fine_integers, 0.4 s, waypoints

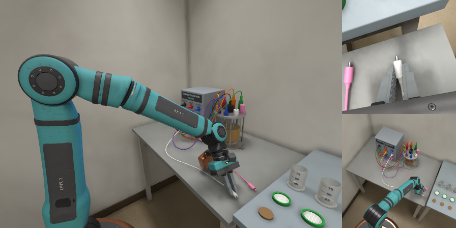R 648 -51 773, 12 -48 -87, -97 -24 0, 12. Base. Camera 345 -469 1251, 19 93 -31, 97 -22 -7
64792,-5120,77320,21756,-16991,5768,1228,0,0,0

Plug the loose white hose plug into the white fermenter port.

68793,-814,92051,23674,-19920,1714,31,8,6,1
